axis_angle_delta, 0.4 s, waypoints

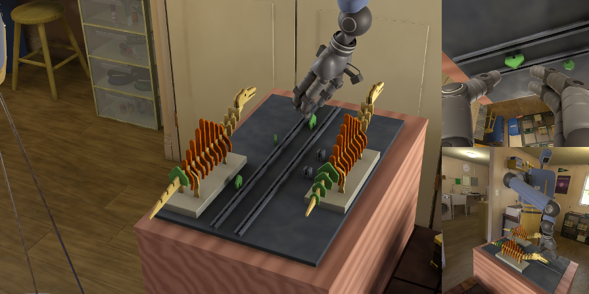R 887 -119 78, -26 28 -92, -88 -46 10, 48, tips 0 -36 177, 15 34 178, -15 35 178. Base. Camera 284 -1552 927, 20 82 -53, 96 -27 -5

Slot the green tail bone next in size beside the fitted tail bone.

position: -0.1 0.1 -3.7; rotation: 0.28 -0.03 0.96 0.1; gripper: 4.8; thumb: 0.0 0.0 0.0; index: 0.0 0.0 0.0; middle: 0.0 0.0 0.0
base: 0.0 0.0 0.0
